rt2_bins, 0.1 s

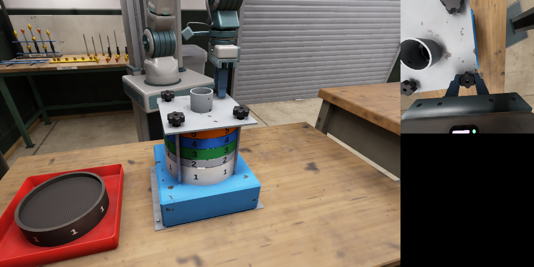R 495 -23 269, 0 0 -100, -92 40 0, 33. Base. Camera 943 -386 461, -72 48 -50, 55 83 1

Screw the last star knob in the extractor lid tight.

0 128 128 128 128 128 87 255 128 128 128
